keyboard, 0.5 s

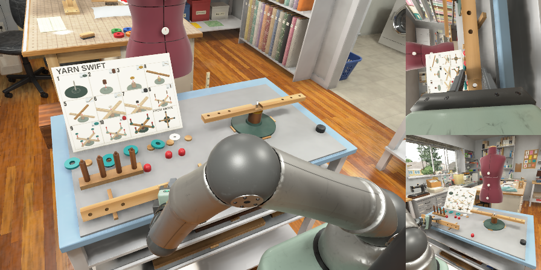R -56 672 576, 3 31 95, 14 94 -31, 39. Base. Camera 714, 3 62 78, 100 -5 0

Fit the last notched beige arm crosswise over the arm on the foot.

> d7 r8 s16
